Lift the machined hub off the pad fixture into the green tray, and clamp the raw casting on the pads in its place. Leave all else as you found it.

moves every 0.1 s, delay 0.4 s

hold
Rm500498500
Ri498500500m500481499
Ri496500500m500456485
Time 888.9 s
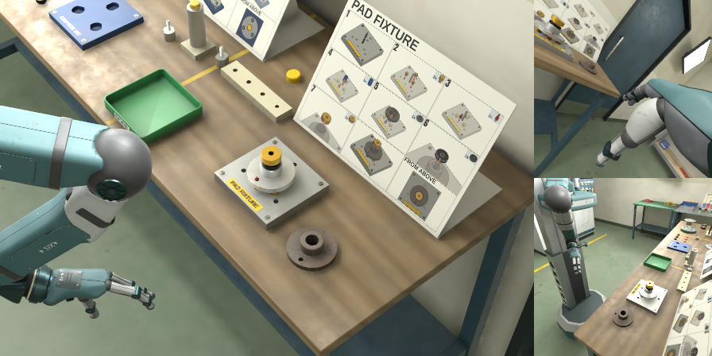C549 R434817450547588503588453495096t515488623i521606624m504606625e446721445

Ri495500500m501444462
Ri496500500m502456456
Rm502480467
hold
Rm501498493
Rt500501501i500498501m500500495
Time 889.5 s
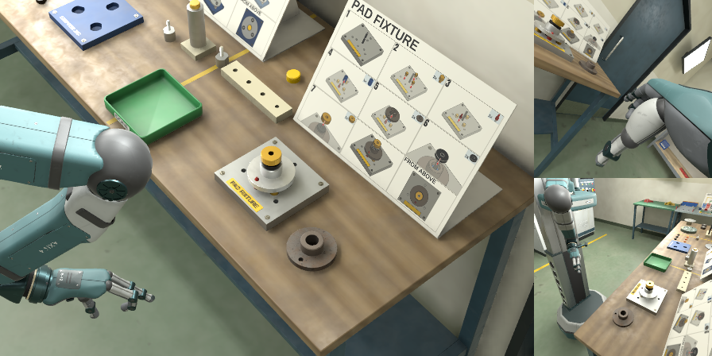C549 R434817450547588503588453495077t515488623i517605624m505554602e446721445

R507498505500498500500t500511501i500483501
R519496512500495500500t500512501i500484501
R531493520500493500500t500513501i500487500
R539490527500491501500t500509501
R541487532500490501500i499496500
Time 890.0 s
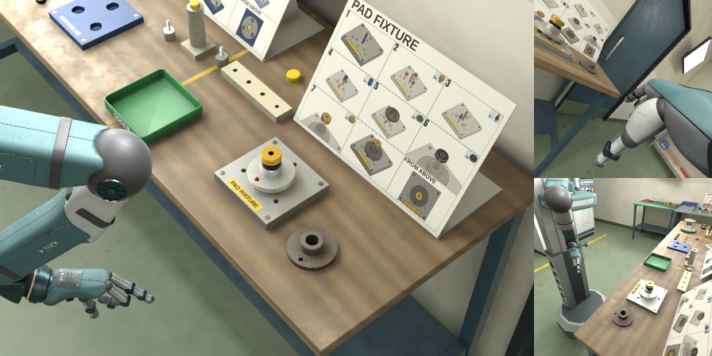C549 R434817450547588503588453495071t515488623i516604624m506543575e446721445

R541485534500490500500t500503498
R538483535500491500500t500496499i500497500
R535481537500491500500t500511500i501485499m500500498
R532479540500491501500t500504500i501500500m500499500
R529477541500491501500t500513500i500491500m500500499
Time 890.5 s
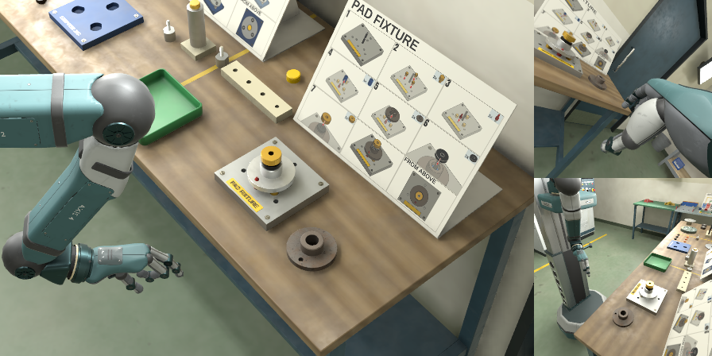C549 R452813463546588509588453508046t515504625i515587625m506544574e448705456

R525474542500491500500t500499500i500508501m500500501
R522473543500491500500
R519472543500492500500i500507500
R517470544500492501500
R515469544500492501500
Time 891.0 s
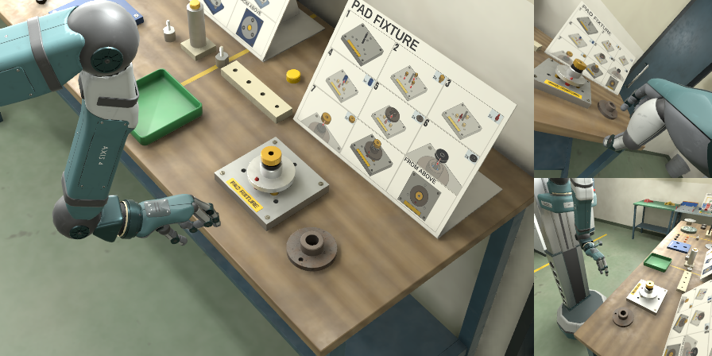C549 R469802482543589516586454522034t515512625i515579625m506543574e444685469

R513470545500492502500
R517477543500494506500
R525486541499497512500
R531497535498500516500
R532505528497502517500
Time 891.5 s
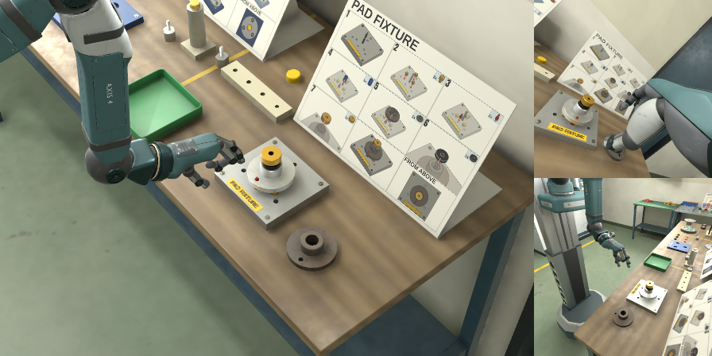C549 R478787505540589522582455534041t515508625i515585625m506544574e434667478

R531511521496503518500
R530513517496504518500
R527512515496505516500
R523511512497504513500
R515507508498503508500
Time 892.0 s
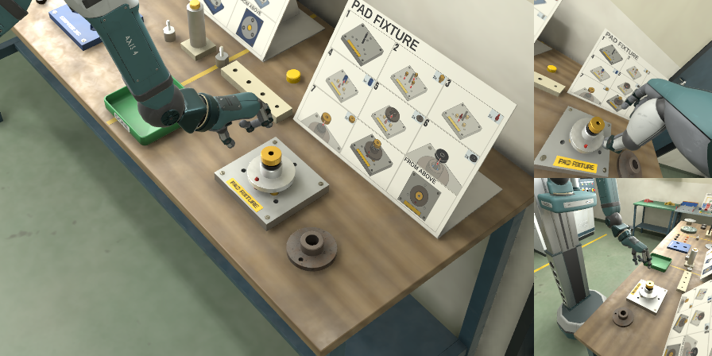C549 R491785523517597519590477537041t515508625i515585625m506544574e428659482

R507503503499501504500
hold
hold
R500502499i500499500
R499513500502502500500t500503500i500495500
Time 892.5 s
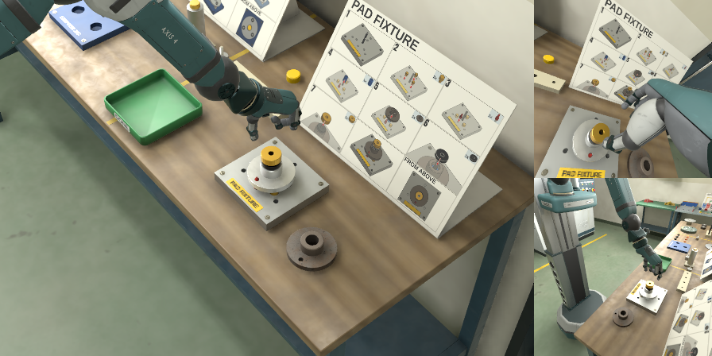C549 R501790529496599513595500532041t515508625i515585625m506544574e431667484

R497524500503503500500
R497531500503504501500i500495500
R497531500503504501500t500503500i500495500
R497525500503504501500i500495500
R498517500t500503500i500495500
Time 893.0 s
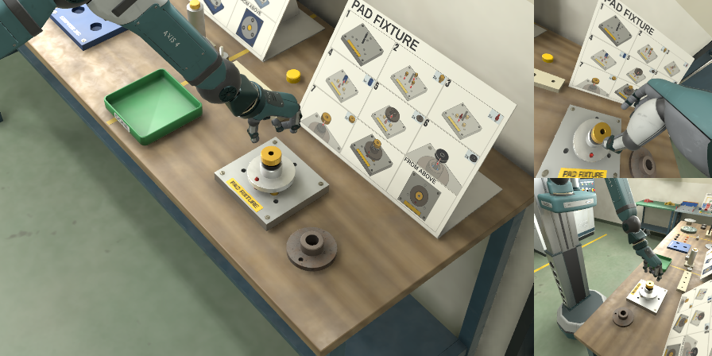C549 R501793529495599515595500530039t515509625i515583625m506544574e432669484

R499512500502502500500t500503500i500495500
R499509500t500504500i500495500
R499506500t500504500i500495500
Rt500505500i500495500
Rt500505500i499500500
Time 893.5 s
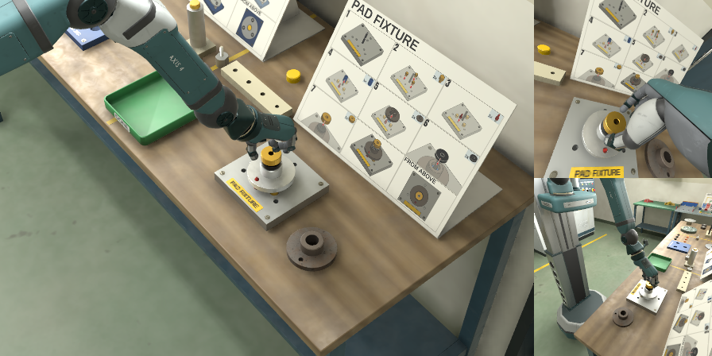C549 R500806530495598519597501525031t515513625i516576626m506544574e435679486

Rt500506500
Rt500506500
Rt500506500
Rt500509498i501489498
Rt502525492i504472491m500500497
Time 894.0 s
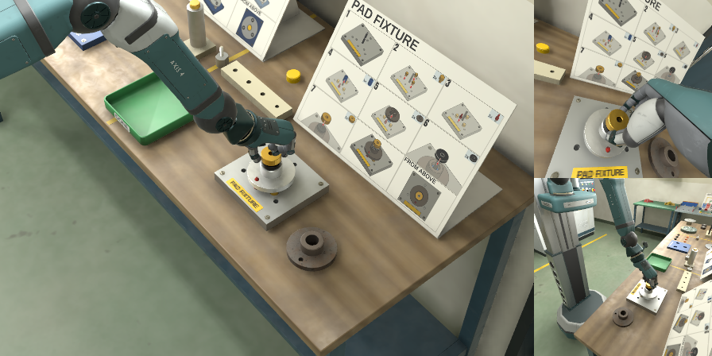C549 R500808530495598520597500524023t515520625i515573626m506544574e436682487

Rt505540483i507458482
Rt505544480i507456479m500500497
Rm500500497
Rm500500497
Rt506543480i507456479m500500497
Rm500500497
R501499500499499500500
R501499500496494499500m500500497
R501499501492489497500
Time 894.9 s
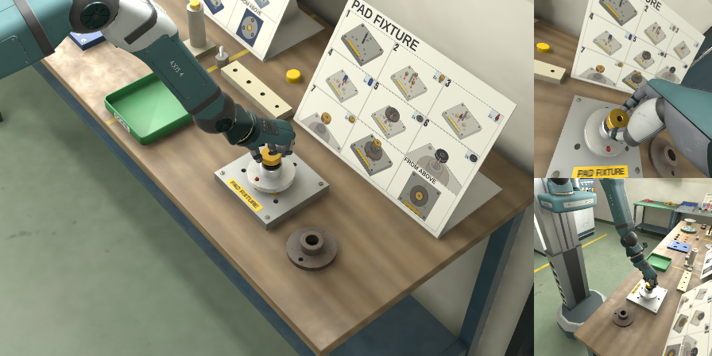C549 R499808530495598520597500524018t514524624i516571625m506544569e436682487

R500499502490485496500m500500497
R500499502489484496500
R500499503489483495500
R499499503490483494500m500501499
R499499503490483494500
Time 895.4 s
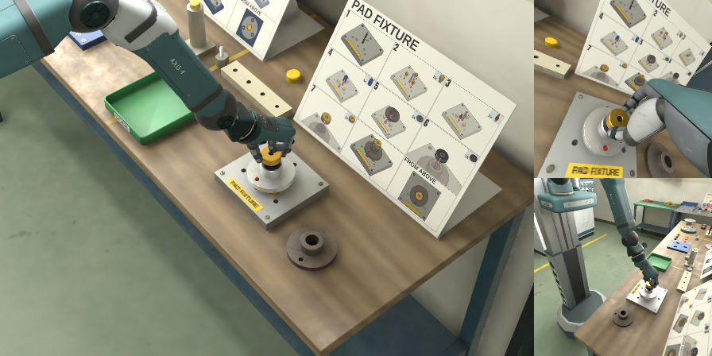C549 R499808530496599512594500534018t517524624i515571625m506544565e435682487

R498499503490483493500t497542480
R498500504491484493500
R497500504492484492500t492541481
R497500504492484492500
R497501504492484491500t490540481i508455478
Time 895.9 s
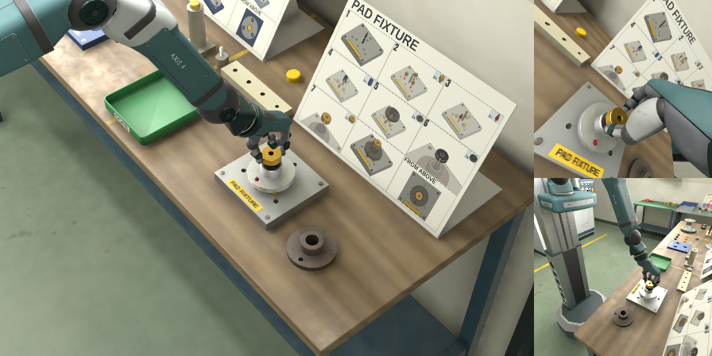C549 R500808529505600493580500560017t525525624i514571625m506545563e435681488

R497501503492485491500
R496501503493486490500
R496501503494486490500t490540481i508455477
R497501502494487490500
R498501501494488490500
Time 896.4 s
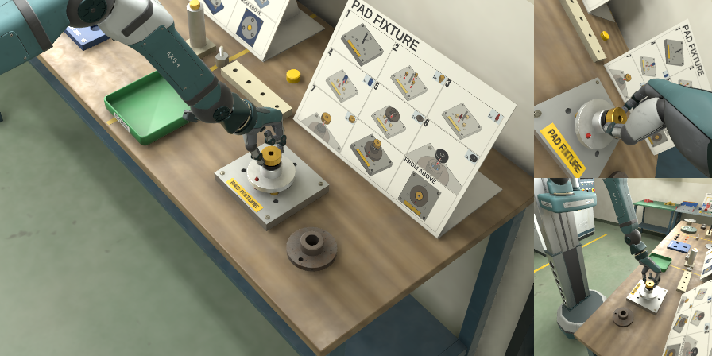C549 R500808530522596483562500579017t525526624i514571625m506545563e434681489

R498501501495489489500
R499501500495490489500
R499501499495490490500t503543481i506457479
R499501499495491490500
R499501499496492490500
